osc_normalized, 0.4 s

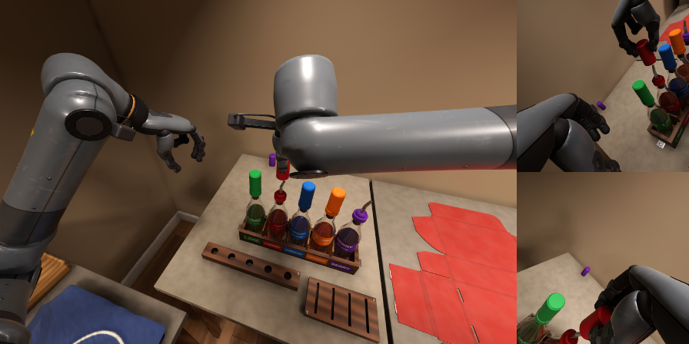R 493 3 324, 5 -1 -100, 100 0 5, 23, tips 17 26 123, 25 65 125, 6 66 124, -14 43 56. L 474 224 317, 4 -2 -100, -83 56 -5, 37, tips 17 -20 124, 26 -73 125, 6 -73 125, -13 -40 66. Base. Head 8 41. Camera 133 11 602, 75 10 -66, 13 -99 0

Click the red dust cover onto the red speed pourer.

[0.005, 0.005, -0.213, 0.028, -0.010, 0.000, 0.83, 0.000, 0.000, 0.000, 0.000, 0.000, 0.000, 0.000, 0.000, 0.000, 0.000, 0.000, 0.000, 0.000, 0.000, 0.000, 0.000, 0.000, 0.000, 0.22, 0.000, 0.000, 0.000, 0.000, 0.000, 0.000, 0.000, 0.000, 0.000, 0.000, 0.000, 0.000, 0.000, 0.000, 0.000, 0.000, 0.000]
